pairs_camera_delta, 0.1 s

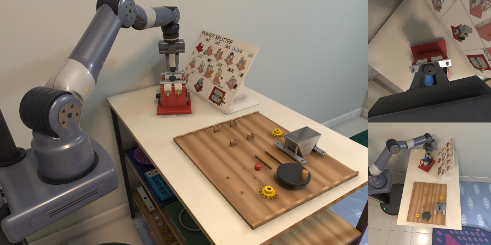R -51 -246 1241, 4 85 52, 99 -9 7, 27. Base. Camera 1423, -3 -86 -51

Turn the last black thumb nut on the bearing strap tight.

position x=-2 y=+1 z=-1 rotation rx=+0.3 ry=+21.4 rz=+13.8 grip=-27 | base forward=+0 left=+0 turn_left=+0.0
